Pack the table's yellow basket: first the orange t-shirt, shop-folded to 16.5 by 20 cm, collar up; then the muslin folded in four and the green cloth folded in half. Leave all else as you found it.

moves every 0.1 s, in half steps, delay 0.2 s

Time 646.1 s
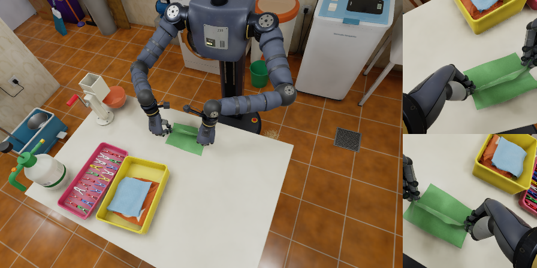C557 R430736404538586534474546415000t514537622i521548625m503545625r488547622l472548610e393704481 L470735392488586549527455585000t512455624i522448626m501448627r487453622l473451609e558693413

R495512488511500497500 L497514489512500495500
R497506495 L500506494
hold
hold
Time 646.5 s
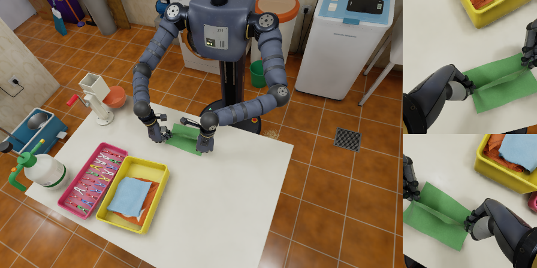C557 R430739401541580544476556421000t514538622i521548625m503545625r488547622l472548610e397702476 L469739389492580559525444579000t512455624i522448626m501448627r487453622l473451609e553692412

hold
hold
R498502499502500501500 L501502496502500501500
R497502497504502499500 L500502494504502499500
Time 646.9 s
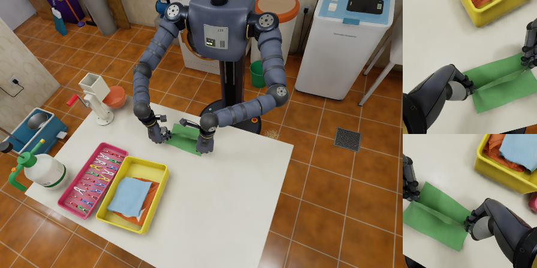C557 R430739401541580544476556421000t514538622i521548625m503545625r488547622l472548610e397702476 L469739389492580559525444579000t512455624i522448626m501448627r487453622l473451609e554692412

R497502495505504497500 L497502489504502499500
R495502494507504498500 L494502486505504497500
R494504494509506498500 L493504483507506498500
R494506494509506498500 L493506481509508497500
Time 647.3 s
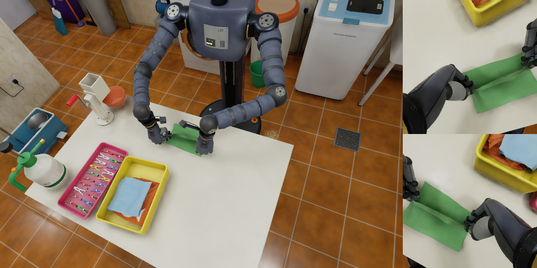C557 R429739400543578545475558423000t514538622i521548625m503545625r488547622l472548610e399701475 L469739387493579561525442577000t512455624i522448626m501448627r487453622l473451609e550692412

R494508494507506498500 L494508479509508497500
R494508494507508498500 L493508481507506498500
R495506494507508498500 L494506484505506497500
R495506494505506497500 L496506486505506497500
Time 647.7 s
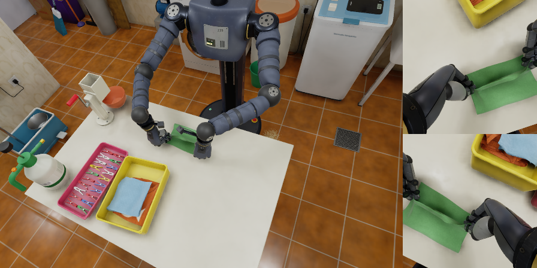C557 R428740399546575548472563428000t514538622i521548625m503545625r488547622l472548610e401700472 L467740383498574567528436572000t512455624i522447626m501448627r487453622l473451609e543691412

R497504497504504499500 L497506489505506497500
R496504499502504499500 L498504491
R498502499
hold
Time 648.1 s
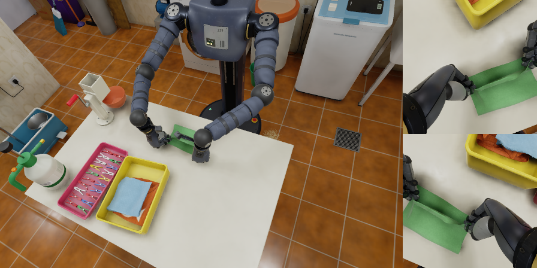C557 R428742398549572549470567432000t514538622i521548625m503545625r488547622l472548610e402699471 L466742381502572569530433568000t512455624i522447626m501448627r487453622l473451609e537690413

hold
R498496499t504524489i498483492m502494496r500502500l500502500 Lt507470485i497521491m504511494r500499500l500499500
R498494499t502512496i499496498m501503499r499506500l501506500 L501498498500502500500t505488494i498508496m503502496r500492501l498493501
R498494499t501497501i500511500m500514500r500514500l499515501 L501494498499502502500t503508500i499492500m502491499r500488500l499484501
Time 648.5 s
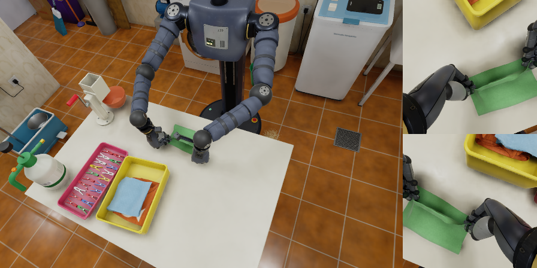C557 R428742397550572548470567432000t514538622i521548625m503545625r488547622l472549609e403699471 L466742380502572569530433568000t512455624i522447626m501448627r487453622l473451609e537690413

R498494499498500501500t501491502i500516500m501514500r500516500l499517500 L501492498498500501500t503516500i499487500m501491497r500485500l500484500
R498492499495500503500t501488503i500513499m501514500l500509500 L501492498496500501500t504516500i500488498m501489498l501488499
R501492498495498503500t500492501i500510500m501509500r500507500l501506499 L499492498495500503500i500491499m501494500r500493500l501495499
R499494496493498504500i500503500 L499494498491502503500t500504501i500497500
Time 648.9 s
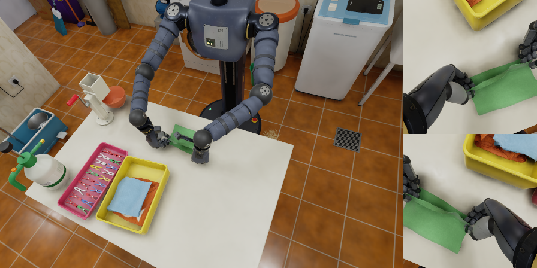C557 R427740397549573547469565431015t515531624i521562625m504560625r487563622l471565610e402699471 L466740380502573568531435569015t515468624i521438626m504438625r487438622l472434610e537689412

R500494494489498507500r500501500 L497496497487502502500t500500501
R498496493484498512500 L495496494482502505500i500501500
R498498493479496514500 L494498492475504507500
R497502491476496518500 L497502491471504506500
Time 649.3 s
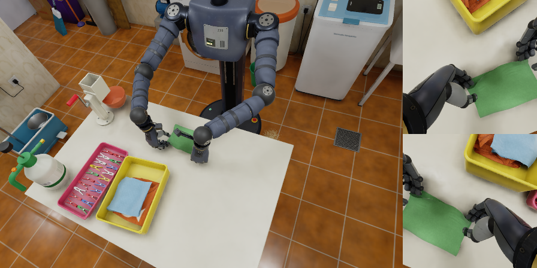C557 R427739396544579542467558425022t515528624i521565625m504565625r487565622l472567609e400699473 L465740379501579561533442575022t515472625i521435626m504435626r487435622l473433609e541689412

R495502488473496519500 L495504490469504505500
R496504486473496521500t500501500e482506519 L493506488467502505500
R496506484473498521500 L491506487467502505500
R496504484475498520500 L491504487467504505500
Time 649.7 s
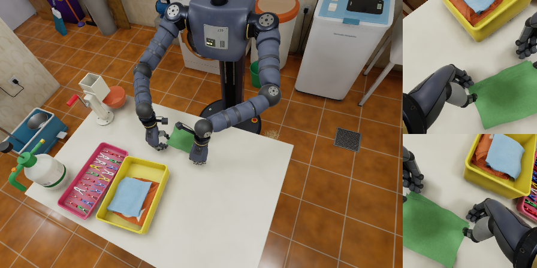C557 R425741393531591527462537415022t515528624i521565625m504565625r487565622l472567609e396702477 L464741375499591541537462585022t515472625i521435625m504435626r487435622l473433609e547691412

R494504486478498518500 L492504485470504503500e517498499
R494502484483498516500 L492502485478502504500
R494500484488498511500 L492498485484500504500
R494492484494498506500 L492492485490500499500
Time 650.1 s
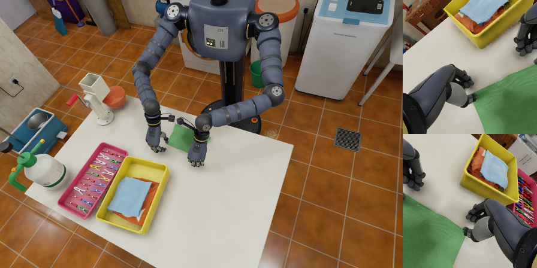C557 R424742389517598512460518410021t515529624i521565625m504565625r487565622l472567609e395703479 L462742371497598521540482590021t515471625i521435625m504435626r487435622l473433609e550691412

R493488488499500504500 L493488488
R495482490 L495482490499500498500
R498480493 L498480493
R499480496 L499480496
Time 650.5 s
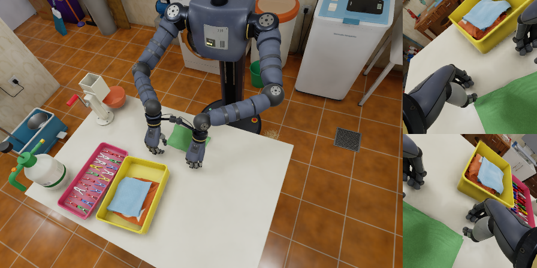C557 R422739386514599510460514410021t515529624i521565625m504565625r487565622l472567609e396702478 L461739368498599516540486590021t515471625i521435625m504435626r487435622l473433609e548690411

R500484500 L500484500
hold
L500498500
hold
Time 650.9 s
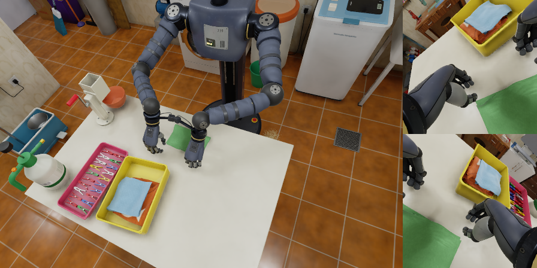C557 R422736385514599509460514410021t515529624i521565625m504565625r487565622l472567609e396700477 L461736368498599516540486590021t515471625i521435625m504435626r487435622l473433609e548688411

hold
R499500502499496502500 L503500503
R499498504499490502500 L505500504
R498500506502482501500 L506500506
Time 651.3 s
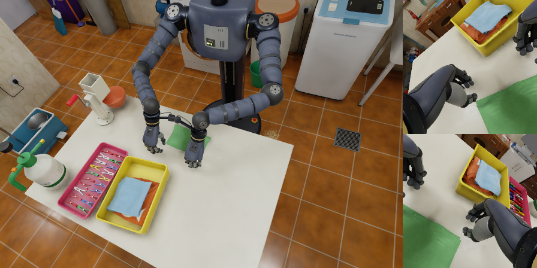C557 R422736385513599509461514409021t515529624i521565625m504565625r487565622l472567609e395700477 L461736368498599516540486590021t515471625i521435625m504435626r487435622l473433609e548688411

R500500508502478501500 L508500509
R502500509502472501500 L507500512
R505500512502468501500 L506500516
R507500512502468501500 L506500516
